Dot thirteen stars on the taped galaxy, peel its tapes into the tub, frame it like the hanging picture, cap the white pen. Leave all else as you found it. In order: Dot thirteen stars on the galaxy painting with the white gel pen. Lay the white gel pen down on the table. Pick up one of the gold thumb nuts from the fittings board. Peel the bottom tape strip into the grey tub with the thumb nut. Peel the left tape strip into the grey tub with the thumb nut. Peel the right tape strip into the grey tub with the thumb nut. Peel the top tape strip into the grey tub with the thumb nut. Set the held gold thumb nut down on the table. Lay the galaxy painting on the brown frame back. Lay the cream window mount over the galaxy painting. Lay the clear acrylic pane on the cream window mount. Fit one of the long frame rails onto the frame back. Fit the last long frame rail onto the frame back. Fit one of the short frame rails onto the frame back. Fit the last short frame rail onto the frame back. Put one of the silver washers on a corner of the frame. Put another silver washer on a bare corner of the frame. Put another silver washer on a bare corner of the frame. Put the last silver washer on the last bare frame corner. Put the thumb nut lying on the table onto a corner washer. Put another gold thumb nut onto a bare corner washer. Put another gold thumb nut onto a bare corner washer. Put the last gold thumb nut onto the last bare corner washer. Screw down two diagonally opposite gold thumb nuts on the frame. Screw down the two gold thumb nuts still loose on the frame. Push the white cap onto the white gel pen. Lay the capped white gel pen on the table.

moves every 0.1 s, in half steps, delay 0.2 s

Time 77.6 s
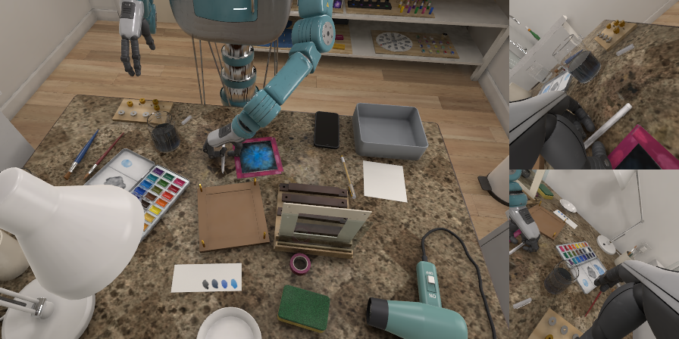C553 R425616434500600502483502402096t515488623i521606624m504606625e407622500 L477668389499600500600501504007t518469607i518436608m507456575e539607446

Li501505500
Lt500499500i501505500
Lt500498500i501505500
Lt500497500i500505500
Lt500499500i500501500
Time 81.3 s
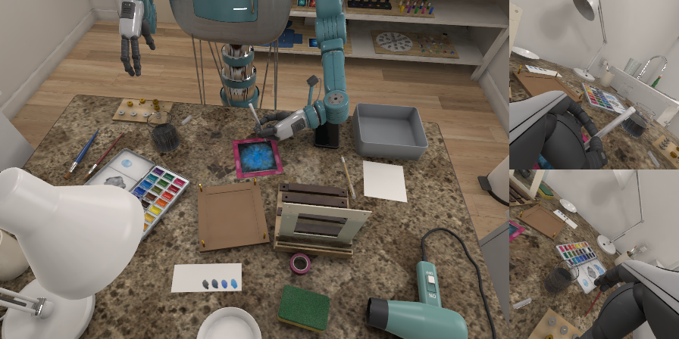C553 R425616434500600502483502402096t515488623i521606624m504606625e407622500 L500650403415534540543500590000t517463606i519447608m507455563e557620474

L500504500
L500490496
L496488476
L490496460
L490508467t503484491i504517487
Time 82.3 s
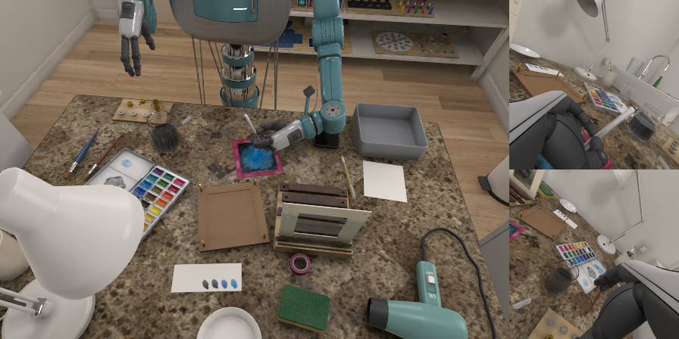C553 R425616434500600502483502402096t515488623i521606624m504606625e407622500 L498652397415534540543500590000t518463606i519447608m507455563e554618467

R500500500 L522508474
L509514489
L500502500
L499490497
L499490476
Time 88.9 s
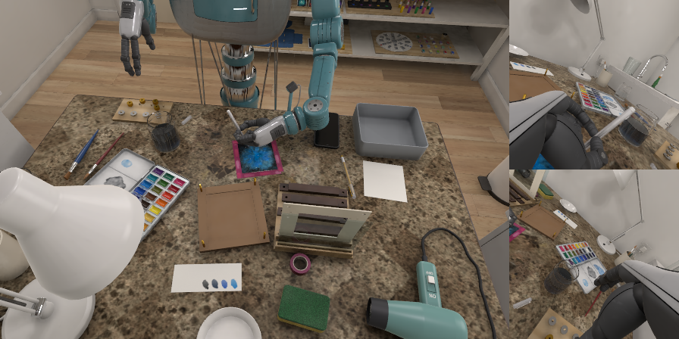C553 R425616434500600502483502402096t515488623i521606624m504606625e407622500 L489651398415534540543501590000t518463606i519447608m507455563e554618467

L502490504
L515488517
L525496531
L519508526
L507514512
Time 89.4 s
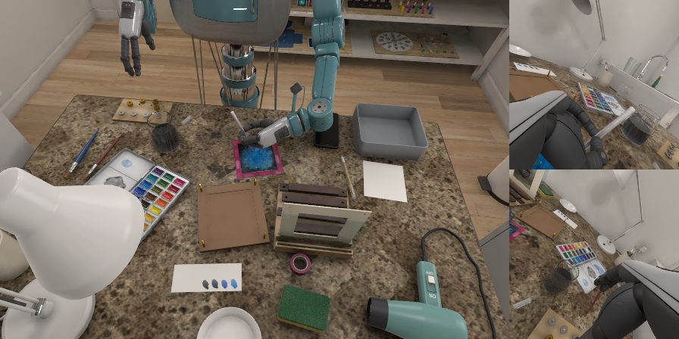C553 R425616434501600502483502402096t515488623i521606624m504606625e407622500 L490651399415534540543501590000t518463606i519447608m507455563e556619469

L499504502
L498488499
L497472498495506497500
L491468496488512490500
L474480488471526482500
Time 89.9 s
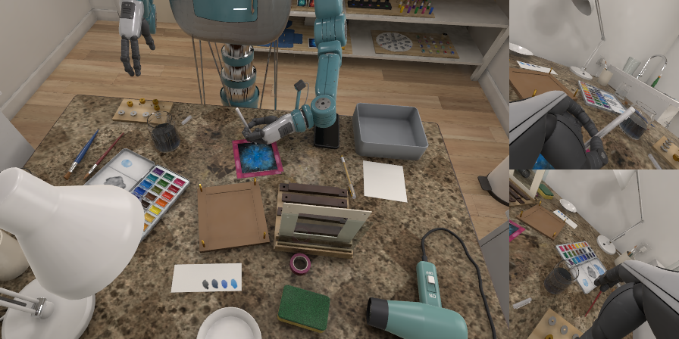C553 R425616434500600502483502402096t515488623i521606624m504606625e407622500 L493651403415534540543501590000t518463606i519447608m507455563e558619472

L460500484460538474500
L454512482455544471500
L452518486453546470500
L451520487451546468500
L451520487451544468500
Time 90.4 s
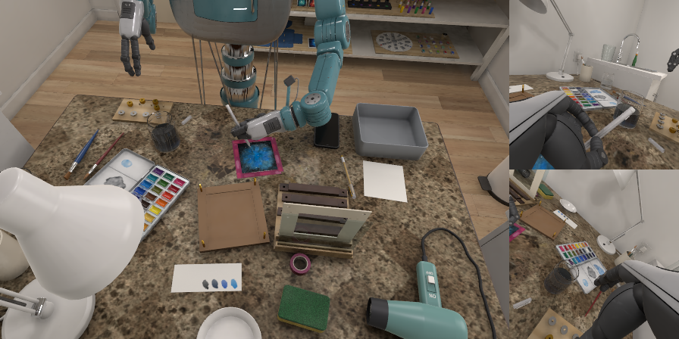C553 R425616434500600502483502402096t515488623i521606624m504606625e407622500 L485650399439563547569514571000t518463606i519447608m507455563e554614458

L451520487453544470500
L453522488453546470500
L452522490452546471500
L453522491452544471500
L464520493461536475500
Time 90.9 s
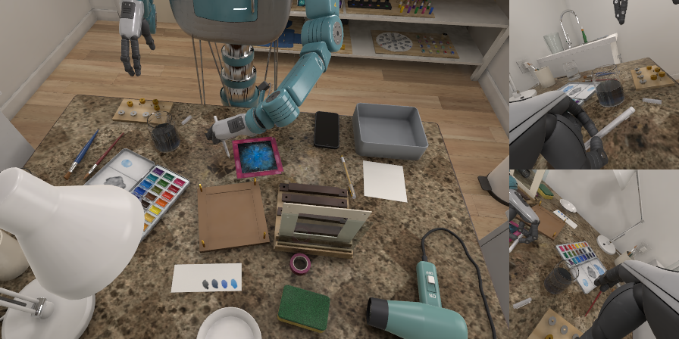C553 R425616434500600502483502402096t515488623i521606624m504606625e407622500 L475657396475591533593514533000t518463606i519447608m507455563e544608447

L474514495473524483500
L485506497485512490500
hold
hold
hold
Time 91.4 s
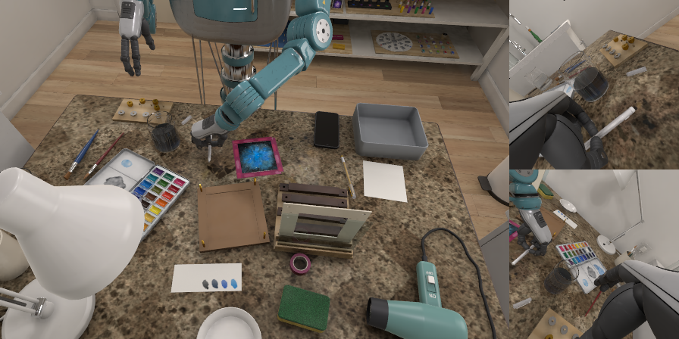C553 R425616434500600502483502402096t515488623i521606624m504606625e407622500 L467661393500600507600500504000t518463606i519447608m507455563e536604442

L501522503503502502500
L501540503505502503500
L501534503
L500518500
hold
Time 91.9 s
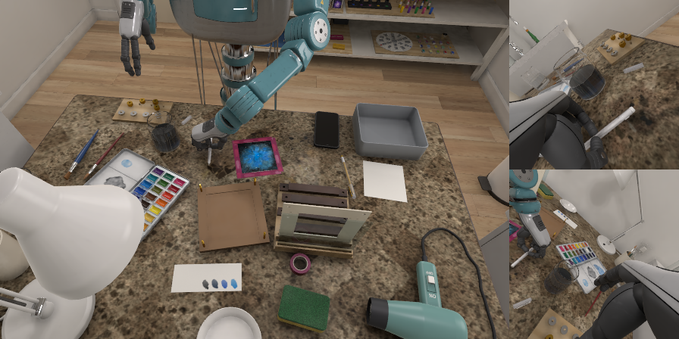C553 R425616434500600502483502402096t515488623i521606624m504606625e407622500 L467666393499600509600501503000t518463606i519447608m507455563e533604442

L500502500
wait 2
Lt501492497i502510493
Lt499500500i500501500
Lt500501500i500499500
Lt500502500i500498500
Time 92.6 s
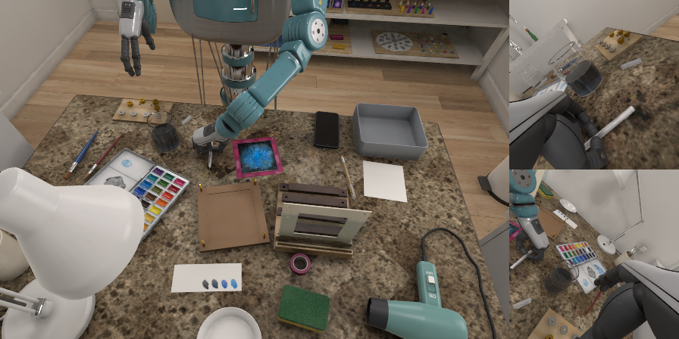C553 R425616434500600502483502402096t515488623i521606624m504606625e407622500 L467668393499600509600501503000t518463606i519447608m507455563e533604442

Lt500502500i500498500
Lt500503500i500497500
Lt500509500i499489499m500501504
Lt500509501i498487499m500501506
Lt500504500i498489499m500500506
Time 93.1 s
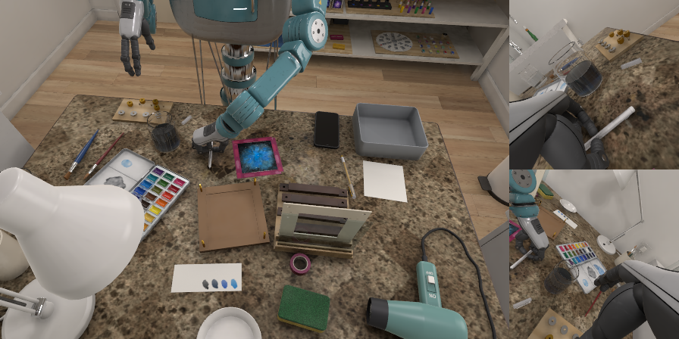C553 R425616434500600502483502402096t515488623i521606624m504606625e407622500 L467668393499600509600501503003t518467606i519443608m507455563e533604442

Li499498500m499500506
Lm499500505
Li500503500m500501504
Li500502500
hold
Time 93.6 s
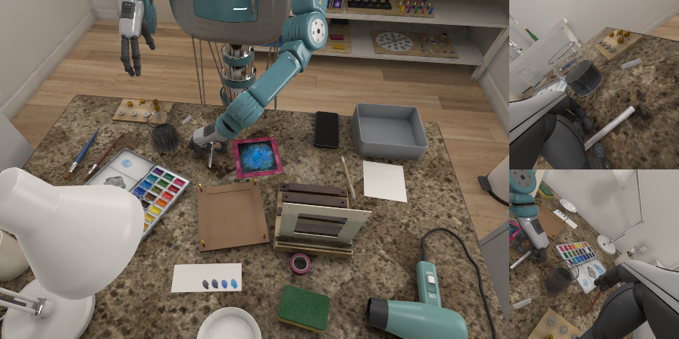C553 R425616434500600502483502402096t515488623i521606624m504606625e407622500 L467668393499600509600501503013t518473606i517433607m506456572e533604442

L500498500
hold
L500488500t500499500
L500468500
L500452500
L501448498498500499500
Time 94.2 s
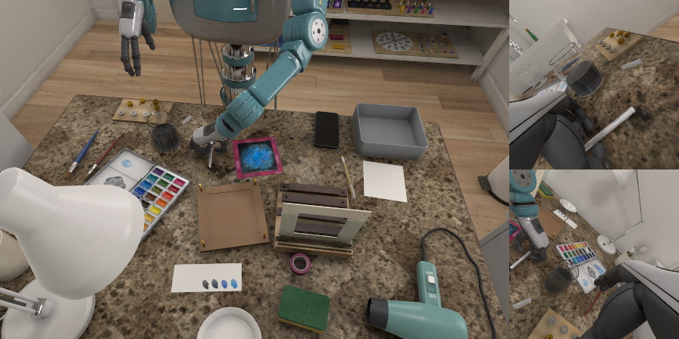C553 R425616434501600502483502402096t515488623i521606624m504606625e407622500 L467666394499600509600501503011t518472606i517434607m507457574e534604442

L499460497
L498480499
L500496500
hold
hold
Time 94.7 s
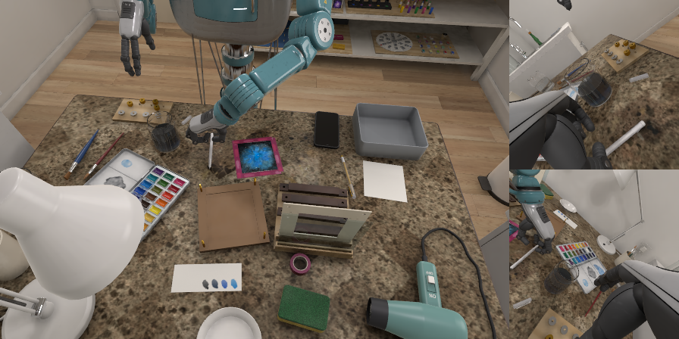C553 R425616434501600502483502402096t515488623i521606624m504606625e407622500 L467656393499600508600501503011t518472606i517434607m507457574e537603441

hold
Ri501500500
Ri502500500m501500500
Rm502500500
Rm502500500
hold
Ri501500500
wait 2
R497512501500484500500t500505501i500492501m500494500e463494517 L500474500
R494528501500464500500t500510501i500486501m500489500e437490535 L503446499
R489546502500442500500t500512501i500486501m500488500 L518416498499496502500
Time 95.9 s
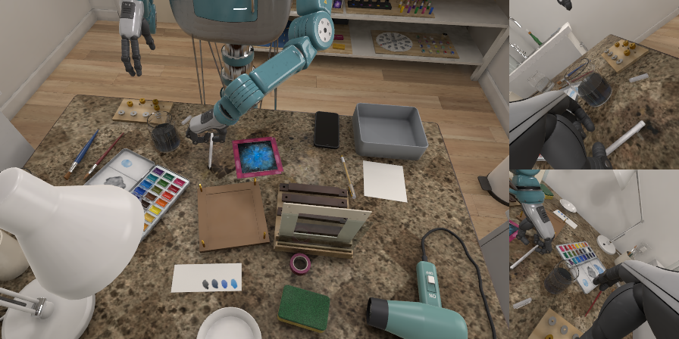C553 R425617434500600502487502401096t515489623i524603625m506605625e405621501 L467655393499600508600501503011t518472606i517434607m507457574e537603441

R488558504498426499500t500513500i500489500m500488500 L540404497500492504500
R488564504499420497500t500512500i500489500m500488500 L575416494496486509500
R486564503499418497500t500512500i500490500m500488500 L603440493494482513500
R486564503498418499500t500513500i500489500m500488500e444472516 L617458492493478515500
R486564503498418499500t500511500i500488500m500488500e455474499 L622464491493476515500
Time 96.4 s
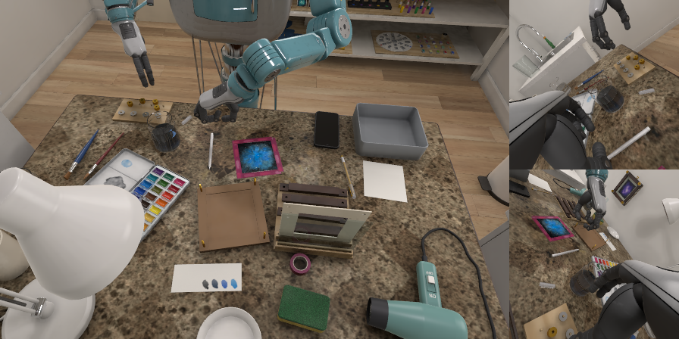C553 R422632435499600502549502413060t515508624i524582626m506585625e386616513 L481634392493600504599507512011t518472606i517434607m507457574e554603443

R488568504499418497500t500510500i500488500m500488500e466478483 L622464491493476515500
R488570504499422497500t500509500i500494500m500489500e476482470 L621464490493478515500
R491566503498444499500t500508500i500495500m500495500 L620466492493478515500
R494556501497468501500t500503500m500497500 L620464492493478515500
R499534502500484500500t500499500 L620464492493476515500
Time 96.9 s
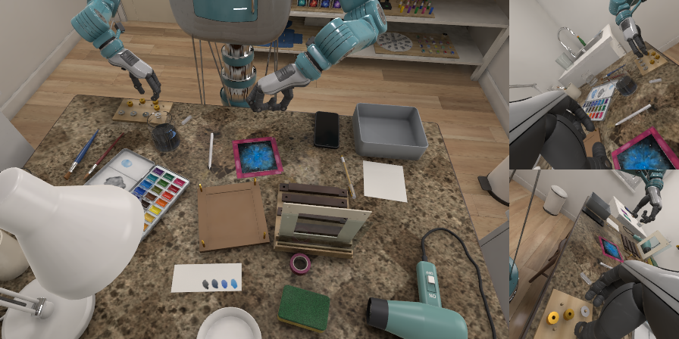C553 R418650436500600501593500463030t515524625i524569626m506568625e378611509 L513624390479598494592522532011t518472606i517434607m507457574e579602458

R500512500500494500500t500505499i500496499m500496499 L615466491494478513500
Rt500502500i500500499m500499500 L595472493495482511500
R500500500i500501500 L568480494496486509500
L535490497
hold
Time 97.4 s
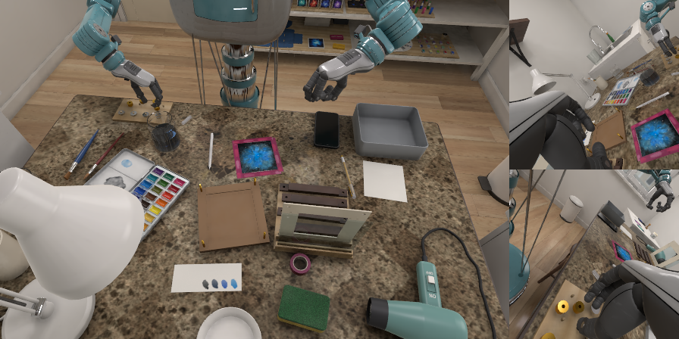C553 R418654436500600500595500470024t515527624i524566625m506566625e378611508 L539615388470594484582534546011t518472606i517434607m507457574e592598470

hold
hold
R512512503
R522526507
R517530506
R508524503 L502500501
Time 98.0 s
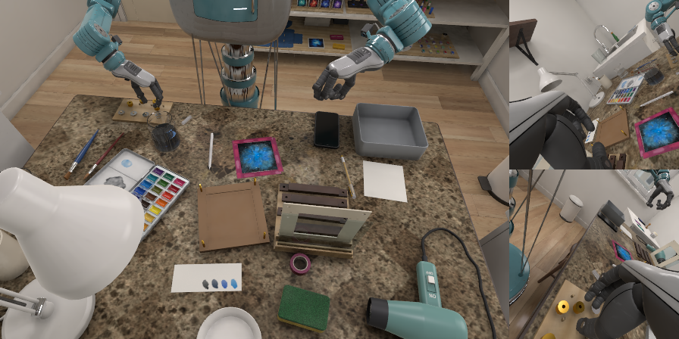C553 R419655436500600500595500469025t515526624i524567626m506566625e379611509 L541615388470594483582534546011t518472606i517434607m507457574e593597471

R502514501
hold
hold
hold
Rt500505500i500494500m500495500
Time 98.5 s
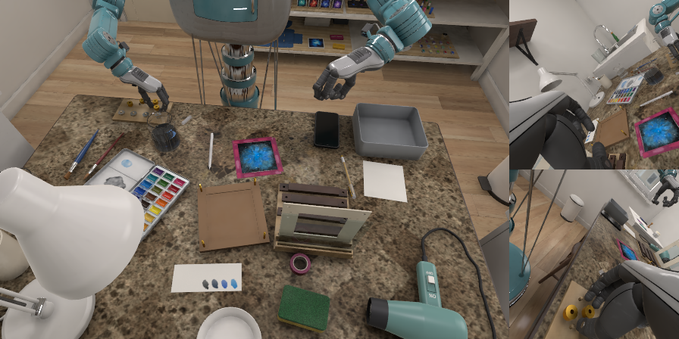C553 R422660437500600500595500469025t515526624i524567626m506566625e381613510 L541615388470594483582534546011t518472606i517434607m507457574e593597471

hold
Rt500505500i500494500m500495500
Rt500505500i500494500m500495500
Rt500505500i500494500m500495500
Rt499500500i500494500m500499500
Rt500500499i500495499
